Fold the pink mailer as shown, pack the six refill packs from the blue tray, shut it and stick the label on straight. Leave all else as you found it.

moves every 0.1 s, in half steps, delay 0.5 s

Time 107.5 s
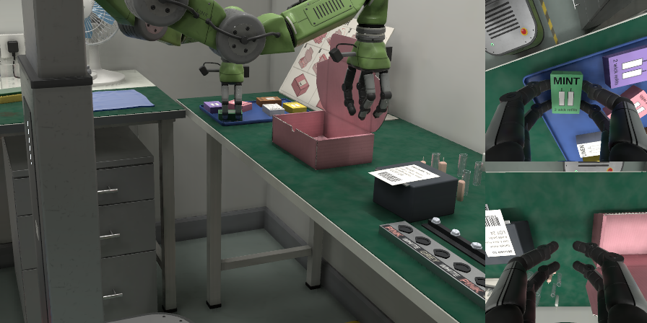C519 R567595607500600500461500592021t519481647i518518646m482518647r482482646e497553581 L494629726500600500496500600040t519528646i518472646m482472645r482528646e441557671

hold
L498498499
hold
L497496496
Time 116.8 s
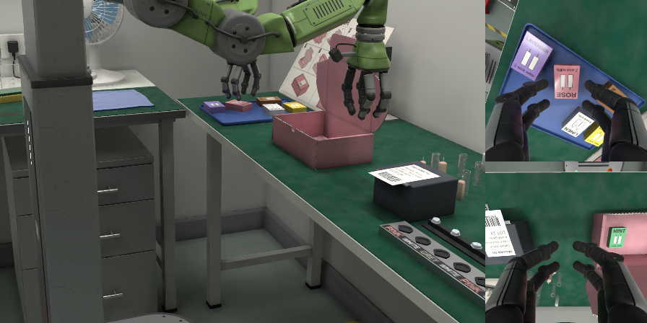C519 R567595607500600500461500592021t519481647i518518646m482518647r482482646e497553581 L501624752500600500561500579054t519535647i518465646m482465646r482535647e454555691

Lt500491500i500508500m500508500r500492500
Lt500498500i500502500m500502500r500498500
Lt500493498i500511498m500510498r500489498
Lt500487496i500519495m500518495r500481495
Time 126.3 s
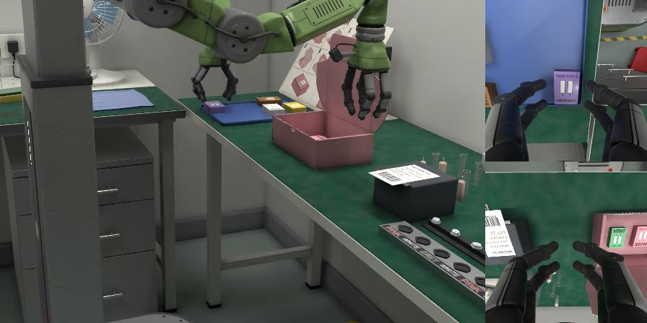C519 R567595607500600500461500592021t519481647i518518646m482518647r482482646e497552581 L481625748500600499406500467061t519538646i518462646m482462646r482539646e444549682

Lt500492500i500508500m500508500r500492500
Lt500488500i500512500m500512500r500488500
Lt500489500i500512500m500512500r500488500
Lt500496500i500504500m500504500r500497500
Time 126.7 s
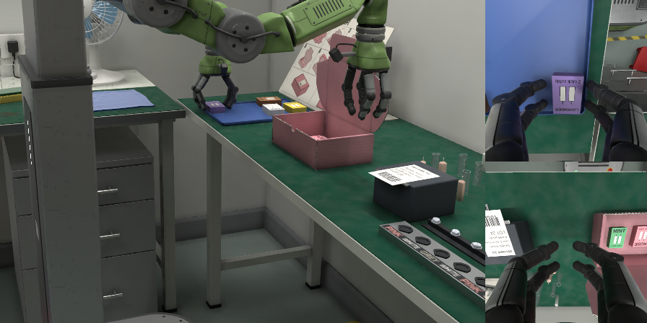C519 R567595607500600500461500592021t519481647i518518646m482518647r482482646e497552581 L481629748500600500406500467061t519538646i518462646m482462646r482539646e444550683

Lt500499500i500501500
Lt500493498i500509498m500508498r500489498
Lt500486496i500519495m500518495r500479495
L501494498t500482495i500524493m500522493r500474493
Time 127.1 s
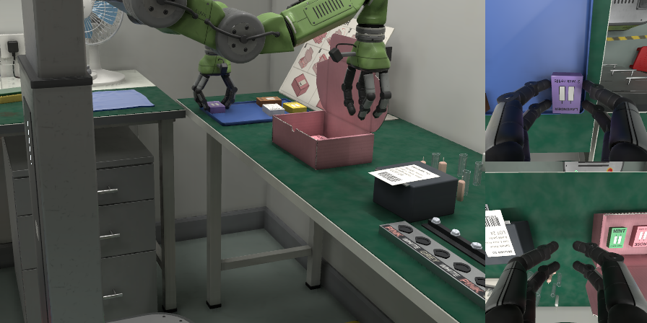C519 R567595607500600500461500592021t519481647i518518646m482518647r482482646e497552581 L481628748500600500406500467043t519530647i518471646m482471646r482534647e444550683

L501458498i500522493m500519494
L500422500t500483495
L498438499r500479494
L497474496
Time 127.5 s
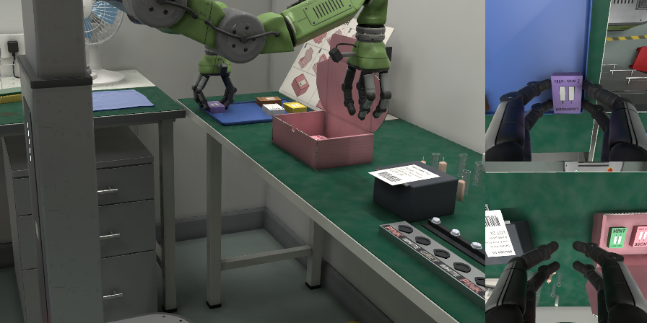C519 R567595607500600500461500592021t519481647i518518646m482518647r482482646e497552581 L481629748499600500406499466041t519530646i518473646m482474646r482533647e444550683

hold
hold
hold
hold
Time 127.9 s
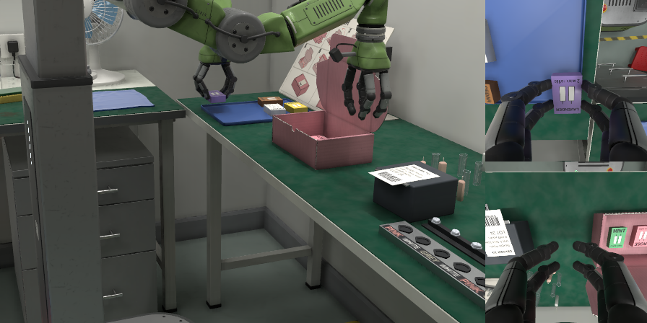C519 R567595607500600500461500592021t519481647i518518646m482518647r482482646e497552581 L482618748500600500406500467040t519528646i518473646m482475646r482530646e443547681

L521472475500512500500
L544448454500526500500
L564456442500540500500
L574480441500550500500
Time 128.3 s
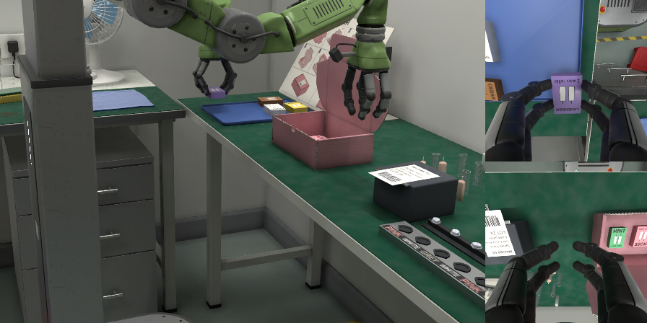C519 R567595607500600500461500592021t519481647i518518646m482518647r482482646e497552581 L481618748500600500406500467040t519528646i518473646m482475646r482530646e443546682

L580494442498554499500
L581496444498554499500
L577496444498554499500
L571496441498554499500
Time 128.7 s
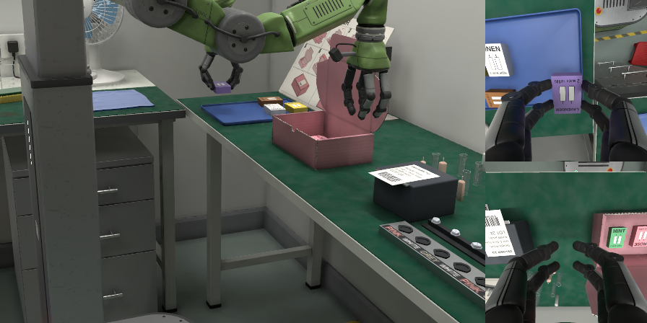C519 R567595607500600500461500592021t519481647i518518646m482518647r482482646e497552581 L489610741500600500401500483039t519528646i518473646m482475646r482530646e444544678

L565492436499556497500
L557494434501556498500
L550494430501554498500
L546494429498554499500
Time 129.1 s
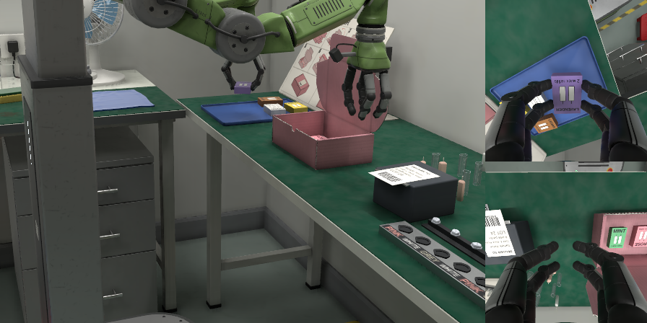C519 R567595607500600500461500592021t519481647i518518646m482518647r482482646e497552581 L507610728499600500403499523039t519528646i518473646m482475646r482530646e449544677

L544496428498554499500
L545496427498554499500
L547496419498550499500
L549496411498542499500
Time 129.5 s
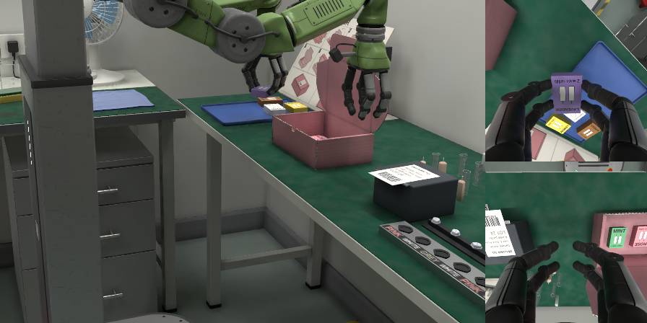C519 R567595607500600500461500592021t519481647i518518646m482518647r482482646e497552581 L520609714500600501420500560039t519528646i518473646m482475646r482530646e453545674

L549496404498526499500
L547498398
L547498398500502500500
L547498398
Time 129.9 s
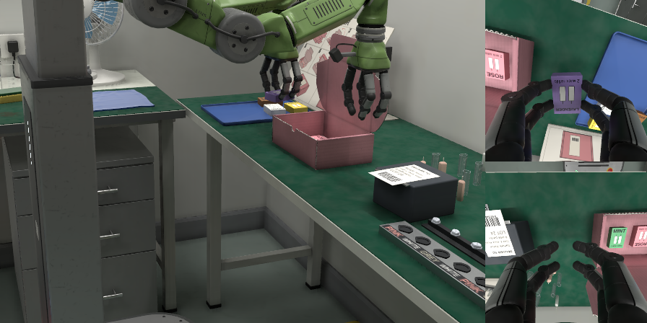C519 R567595607500600500461500592021t519481647i518518646m482518647r482482646e497552581 L530608698500600500449500586039t519528646i518473646m482475646r482530646e457545671

L547498398
L547498398
L546506400
L542520407
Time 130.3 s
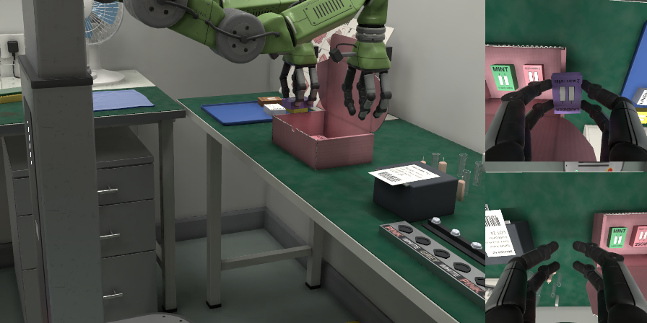C519 R567595607500600500461500592021t519481647i518518646m482518647r482482646e497552581 L540608677499600500460499592039t519528646i518473646m482475646r482530646e464543666

L528554438
L511582472
L501570494
L499538502t500487496i500517495m500514496r500484496
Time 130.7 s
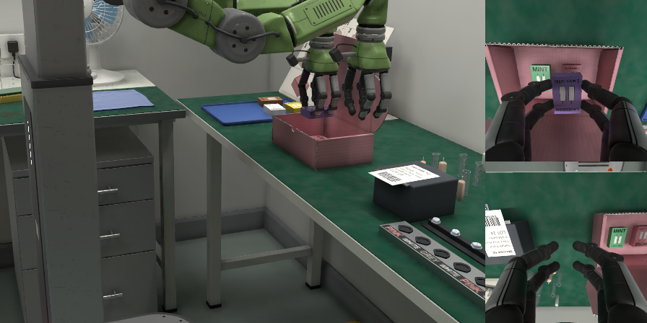C519 R567595607500600500461500592021t519481647i518518646m482518647r482482646e497552581 L550608655499600501460499592039t519528646i518473646m482475646r482530646e474541659

L498514503t500496499i500506499m500505499r500494499
L496504503499500497500t500501500i500499500m500499500r500501500
L496500503t500501500i500499500m500499500
Lt500502500i500499500m500499500r500502500
